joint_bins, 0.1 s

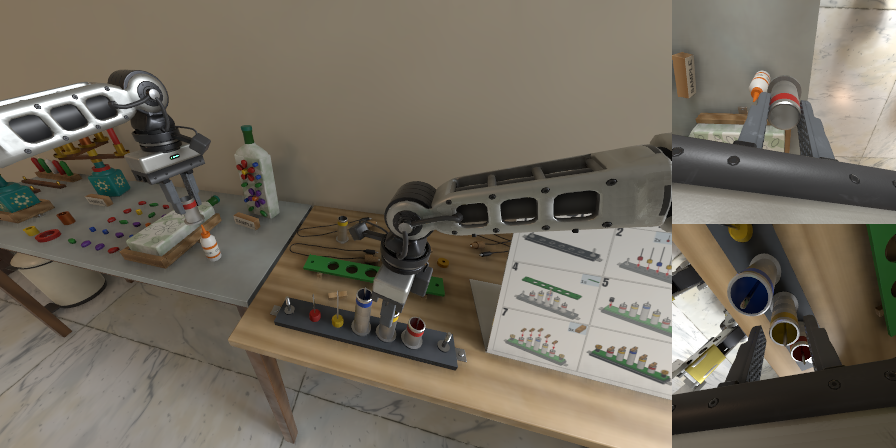R joints 108 9 -115 97 -73 67 2, 399 10 877, 0 0 -100, 98 -21 0, 41. L joints 114 71 -104 83 -84 99 -87, 440 460 991, 1 0 -100, -99 14 -1, 29. Torso joints 355. Base. Camera 124 27 1245, 78 25 -58, 30 -95 0

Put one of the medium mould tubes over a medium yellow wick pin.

134 130 133 126 135 135 132 95 127 128 129 135 129 127 134 44 128 128 128 128
